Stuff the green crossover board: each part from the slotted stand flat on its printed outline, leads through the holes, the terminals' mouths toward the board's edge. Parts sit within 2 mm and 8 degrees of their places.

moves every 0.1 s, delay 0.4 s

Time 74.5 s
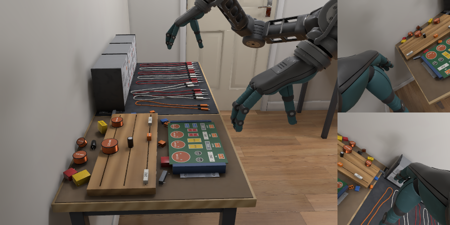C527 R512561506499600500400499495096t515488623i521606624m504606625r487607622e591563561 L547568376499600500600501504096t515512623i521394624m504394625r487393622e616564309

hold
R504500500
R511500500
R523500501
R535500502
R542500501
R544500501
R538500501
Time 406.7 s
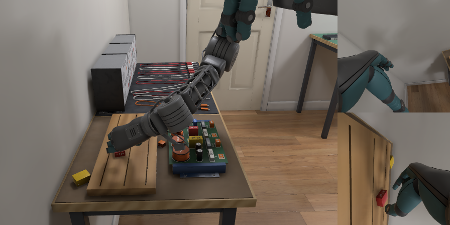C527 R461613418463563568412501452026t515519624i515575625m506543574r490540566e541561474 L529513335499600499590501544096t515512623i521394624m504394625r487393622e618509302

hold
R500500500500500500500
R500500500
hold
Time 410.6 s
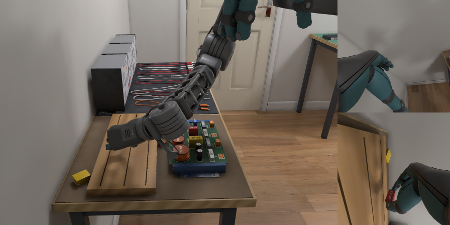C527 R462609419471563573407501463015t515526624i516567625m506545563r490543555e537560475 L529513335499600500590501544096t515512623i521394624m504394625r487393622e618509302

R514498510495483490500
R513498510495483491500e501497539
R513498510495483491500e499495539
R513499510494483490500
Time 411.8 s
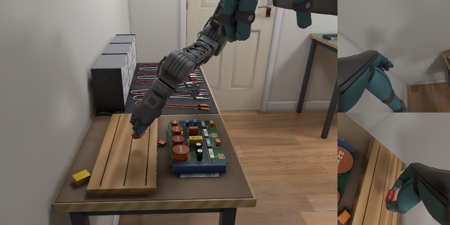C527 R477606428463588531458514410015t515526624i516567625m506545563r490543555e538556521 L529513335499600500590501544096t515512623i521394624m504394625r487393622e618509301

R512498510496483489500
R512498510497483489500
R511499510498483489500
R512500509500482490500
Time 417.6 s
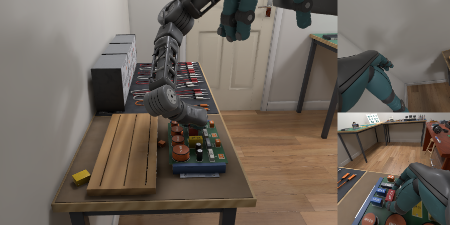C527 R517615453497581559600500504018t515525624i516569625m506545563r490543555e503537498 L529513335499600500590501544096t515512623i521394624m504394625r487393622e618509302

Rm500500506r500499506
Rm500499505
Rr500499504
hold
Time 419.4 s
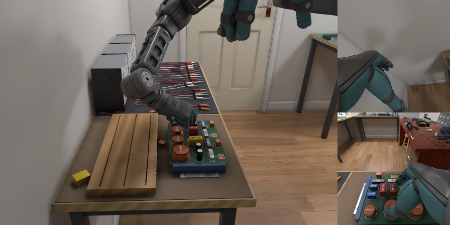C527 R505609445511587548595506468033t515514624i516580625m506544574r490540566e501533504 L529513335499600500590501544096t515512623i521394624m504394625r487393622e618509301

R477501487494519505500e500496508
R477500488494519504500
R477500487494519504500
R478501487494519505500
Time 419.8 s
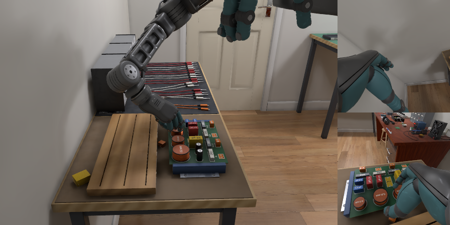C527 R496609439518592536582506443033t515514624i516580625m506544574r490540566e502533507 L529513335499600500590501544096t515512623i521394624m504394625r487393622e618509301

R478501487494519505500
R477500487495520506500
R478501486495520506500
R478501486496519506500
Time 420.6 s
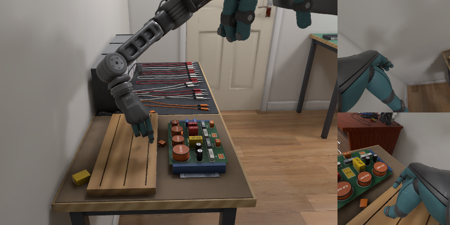C527 R478610427518598511540503408033t515514624i516580625m506544574r490540566e503533512 L529513335499600500590501544096t515512623i521394624m504394625r487393622e618509302

R478501485500519508500
R478500485501519508500
R479500485501519508500
R479501485501519508500
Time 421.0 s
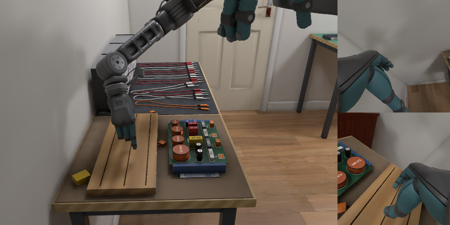C527 R469610421512599505513504401033t515514624i516580625m506544574r490540566e503533513 L529513335499600499590501544096t515512623i521394624m504394625r487393622e618509302

R479501485502519508500
R479501484502520508500
R478501484502520508500
R478501485502519508500
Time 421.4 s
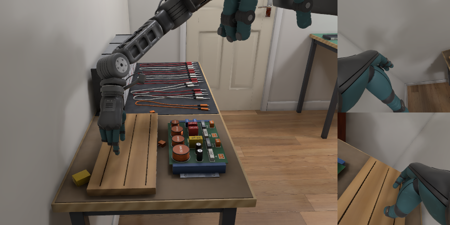C527 R459610415502600505486505401033t515514624i516580625m506544574r490540566e502532510 L529513335499600499590501544096t515512623i521394624m504394625r488393622e618509301

R478500485502519508500
R478500485502519508500
R478501485502520508500
R478501485502520508500
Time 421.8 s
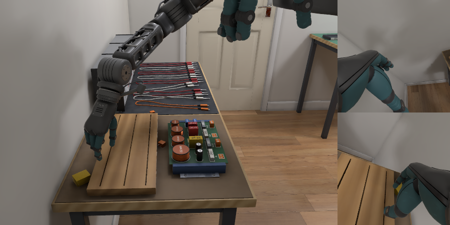C527 R450611409494599508459505409033t515514624i516580625m506544574r490540566e502534504 L529513335499600499590501544096t515512623i521394624m504394625r487393622e618509302

R480505485502518507500
R481511487502516506500
R487516491501512505500
R493518495
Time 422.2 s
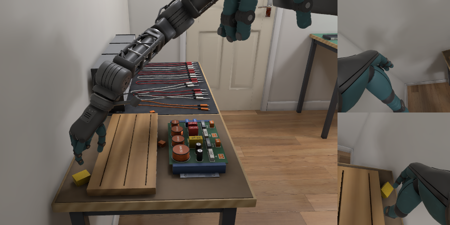C527 R441611403487598514436502424033t515514624i516580625m506544574r490540566e504538493 L529513335499600499590501544096t515512623i521394624m504394625r487393622e618509302

R498516499
hold
hold
R500500500
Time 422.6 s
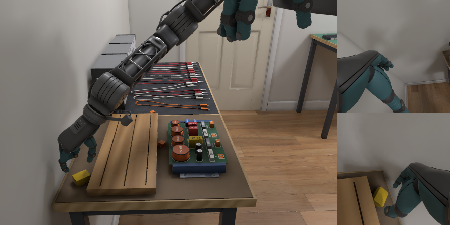C527 R436616399484597517424499436033t515514624i516580625m506544574r490540566e506540481 L529513335499600499590501544096t515512623i521394624m504394625r487393622e618509302

hold
R501501500
R501503500501501500500
R501507501501501501500
R501509500501500501500
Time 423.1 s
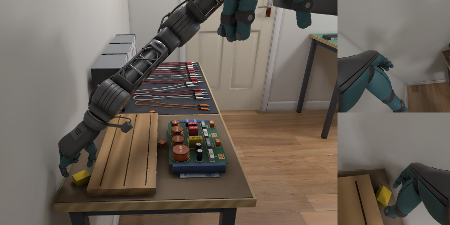C527 R436618399483597517424498435033t515514624i516580625m506544574r490540566e507540479 L529513335499600500590501544096t515512623i521394624m504394625r487393622e618509301

R501508501
R500505500
hold
hold
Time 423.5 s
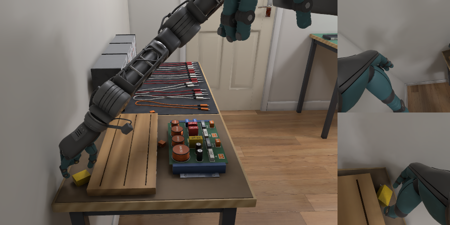C527 R436620399483597518423498436033t515514624i516580625m506544574r490540566e508541478 L529513335499600499590501544096t515512623i521394624m504394625r487393622e618509301

R501500500t500505500i499495500
hold
Rt500505500
Rt500504500i500495500
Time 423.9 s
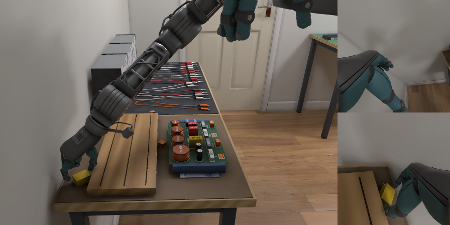C527 R436622399482597519423499436032t515514624i516580625m506544574r490540566e508541477 L529513335499600499590501544096t515512623i521394624m504394625r487393622e618509302

Rt500500501i500499500
Rt501504499i501495499m500500499
Rt501510498i501490498m500500497r500500497
Rt501514497i502486497
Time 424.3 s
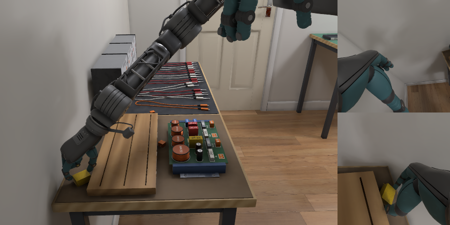C527 R436622399482597519423499436024t515520624i515574625m506544574r490540566e508541477 L529513335499600500590501544096t515512623i521394624m504394625r487393622e618509301

R500498500m500500497r500500497
R500491500t500513498i501486498m500500497r500500497
R500484500m500500497
R499482500m500500497r500500497e493494509
R500484500t501514497i502487497m500500497r500501497
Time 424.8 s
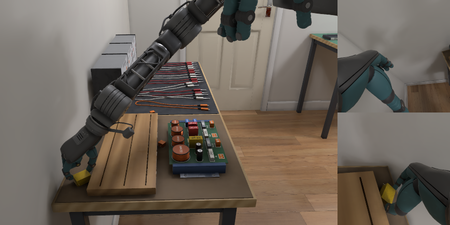C527 R436622399482597519423499436022t515521624i515572625m506544571r490540563e508541478 L529513335499600500590501544096t515512623i521394624m504394625r488393622e618509302

R500490500
Rm500500497r500501498
hold
Rm500501498r500501498
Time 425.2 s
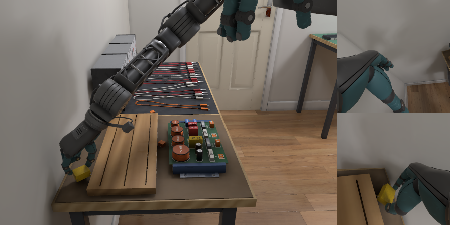C527 R436616399482597519423498436022t515521624i515572625m506544568r490540560e506539481 L529513335499600500590501544096t515512623i521394624m504394625r487393622e618509302

hold
R503497503
R508493508
R516492517499500499500
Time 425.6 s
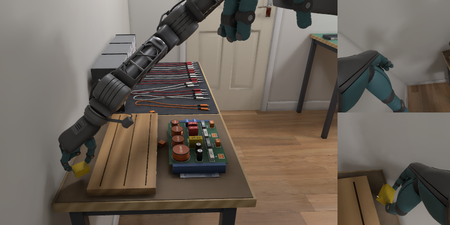C527 R436615399482597519423498436022t515521624i515572625m506544564r490542557e506539482 L529513335499600500590501544096t515512623i521394624m504394625r487393622e618509302

R524495525
R531499532499501499500
R534500536498501499500
R533501535
R529502531e509498539
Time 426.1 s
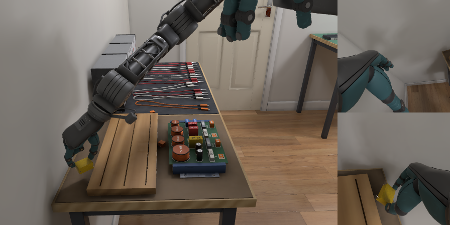C527 R440612403483597518423498436022t515521624i515572625m506545564r490542556e506541492 L529513335499600500590501544096t515512623i521394624m504394625r487393622e618509301

R522505522499500499500
R513508513
R506510506
R502509502
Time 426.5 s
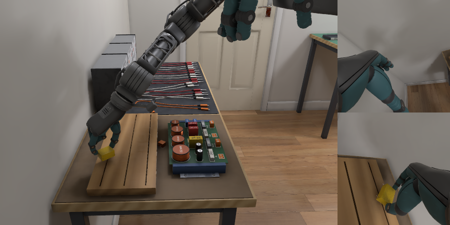C527 R453612417483597516423497436022t515521624i515572625m506545564r490542556e511542510 L529513335499600500590501544096t515512623i521394624m504394625r487393622e618509301

R500507500t501507499i500493499
Rt499500500i500499500
Rt500498500i500502500
Rt500496500i500504500
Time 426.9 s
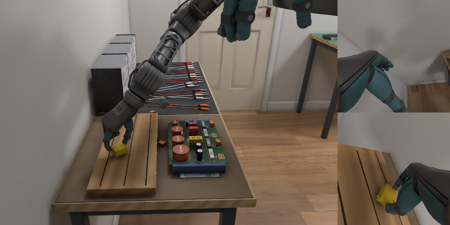C527 R458615422484598515423497436022t515521624i515572625m506545564r490542556e512542514 L529513335499600500590501544096t515512623i521394624m504394625r487393622e618510301

Rt500494500i500507500m500499503r500499502
Rm500499506r500499505
Rt500497500i500503500m500500506r500498506
Rm500500506r500499506
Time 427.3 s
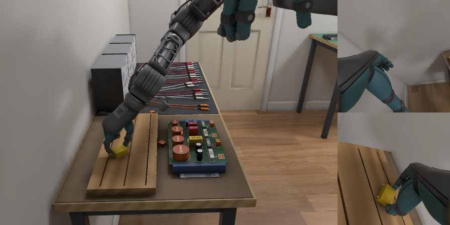C527 R458616422484598515423498436026t515518624i515574625m506545564r490542556e513543514 L529513335499600500590501544096t515512623i521394624m504394625r487393622e618510301

Rt501500500m500500505r500499505
hold
Rr500500502
hold
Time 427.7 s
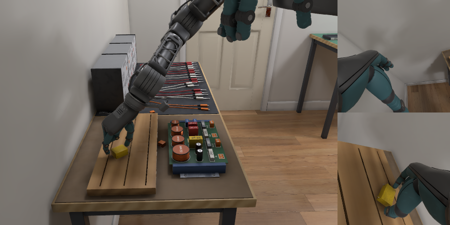C527 R458617422484598515423498436033t514514624i515579625m506544570r490540562e513543514 L529513335499600500590501544096t515512623i521394624m504394625r487393622e618510301

hold
R500493501498500499500t500499500i500501500
R499488501495500496500
R498489502491500493500
R498495502488500490500
R499498502486500488500
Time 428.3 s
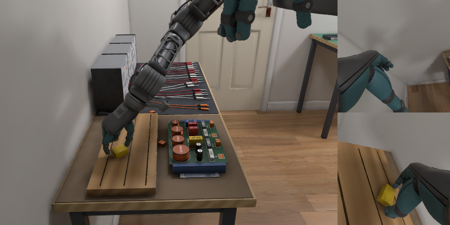C527 R458616422484598515423498436033t515514624i515579625m506544574r490540566e512542514 L529513335499600500590501544096t515512623i521394624m504394625r487393622e618510302

R499499503486500487500
R498499503485499487500
R498499503485499488500
R498499503485500488500
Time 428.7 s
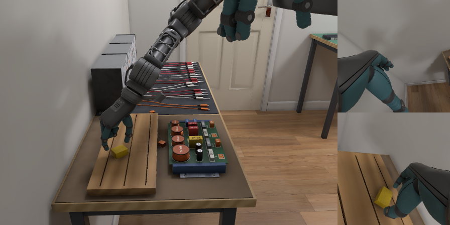C527 R458613422495600502423497437034t515513624i515580625m506544574r490540566e512539519 L529513335499600500590501544096t515512623i521394624m504394625r487393622e618510301

R499500502485500487500
R498500502485500487500
R498500502485500487500
R498500502485500487500
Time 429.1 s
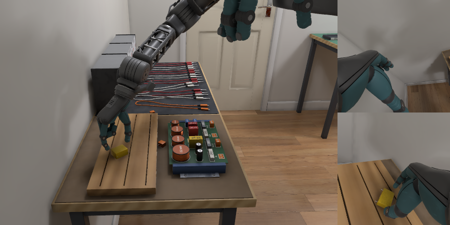C527 R458612423512598482423498436034t515513624i515580625m506544574r490540566e511536523 L529513335499600500590501544096t515512623i521394624m504394625r487393622e618510301

R498500502485500487500
R499501501485500487500e510515492
R500501500485500488500
R500501500485500489500
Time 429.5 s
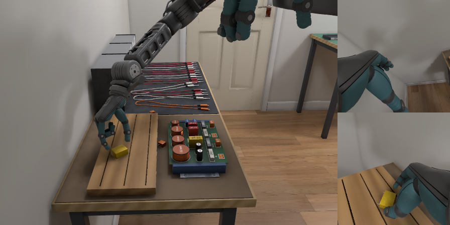C527 R458612423529588463423499436034t515513624i515580625m506544574r490540566e510534524 L529513335499600500590501544096t515512623i521394624m504394625r488393622e618510301

R500501500487500490500
R500503501490500492500
R499505500494500495500
hold
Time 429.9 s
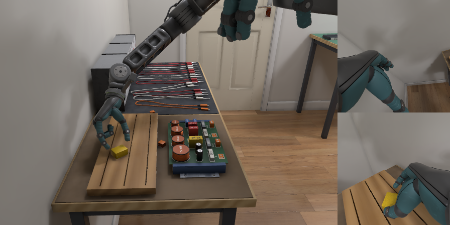C527 R458612423544573447423499436034t515513624i515580625m506544574r490540566e514541520 L529513335499600500590501544096t515512623i521394624m504394625r487393622e618509302

hold
hold
hold
R500506500
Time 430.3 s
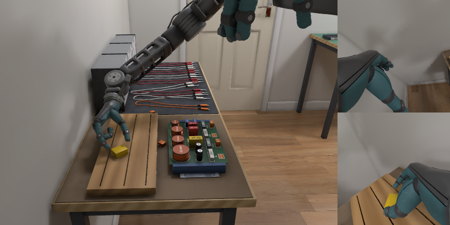C527 R458613423550561439423499436034t515513624i515580625m506544574r490540566e516545515 L529513335499600499590501544096t515512623i521394624m504394625r487393622e618509302

R500512501
R501515501499500500500
R501513500
R500508500
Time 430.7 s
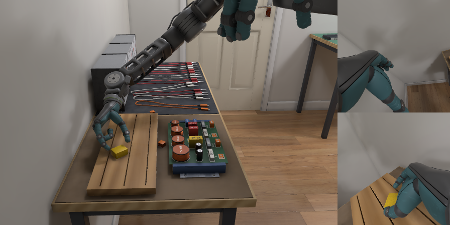C527 R458614423550561439423499436034t515513624i515580625m506544574r490540566e516545515 L529513335499600500590501544096t515512623i521394624m504394625r487393622e618509301

hold
hold
Rt500505500i500495500
hold
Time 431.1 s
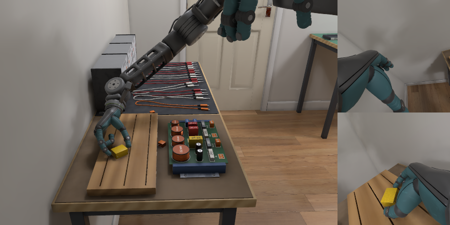C527 R458619423550560438423499436034t515513624i515580625m506544574r490540566e517547511 L529513335499600499590501544096t515512623i521394624m504394625r487393622e618509302

Rt500505500i500495500
Rt500504500i500495500
Rt500504500
Rt500504500i500497500
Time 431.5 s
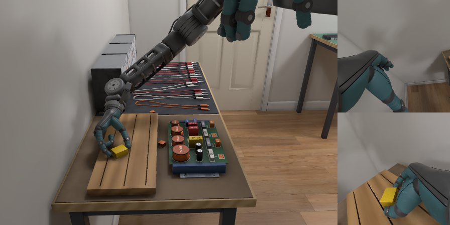C527 R458619423550560438423499436029t515516624i515577625m506544574r490540566e517547511 L529513335499600500590501544096t515512623i521394624m504394625r487393622e618509302

Rt500504499i500495499
Rt500509498i501489498m500500497r500500497
R500499500t501513497i502485496
R500495500i502486497m500500497r500500497
R500491500t501514497i502486497m500500497r500500497
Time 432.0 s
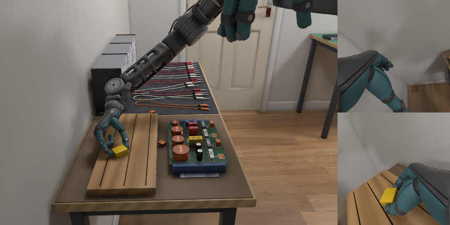C527 R458619423550560438423499436023t515520624i515573625m506544574r490540566e517547511 L529513335499600500590501544096t515512623i521394624m504394625r487393622e618509302

R500489500m500500497
R500490500i501486497m500500497r500500497
R500494500m500500497r500501497
hold
Rm500500497r500501498
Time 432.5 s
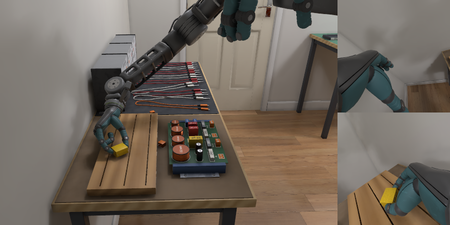C527 R458616423550561438423499436022t515521624i516571625m506544569r490540561e517546513 L529513335499600500590501544096t515512623i521394624m504394625r487393622e618509302

hold
Rm500501498r500501498
R500493500500499501500
R501482500500498502500e496491514
